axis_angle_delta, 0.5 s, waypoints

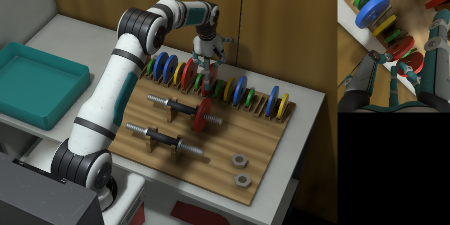R 781 -21 160, 20 0 -98, 1 100 0, 22, tips 0 -19 147, 109 -35 133, 11 15 147, -11 15 147, -113 -37 129. Base. Camera -482 -537 1354, 60 33 -73, 45 -89 -3

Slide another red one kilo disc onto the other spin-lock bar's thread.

position: 0.2 0.1 -0.5; rotation: 0.30 -0.95 0.06 0.3; gripper: 2.2; thumb: 0.0 0.0 -0.1; index: 0.4 -0.1 -0.4; middle: 0.0 0.0 0.0; ring: 0.0 0.0 0.0; little: 0.1 0.0 0.1
base: 0.0 0.0 0.0
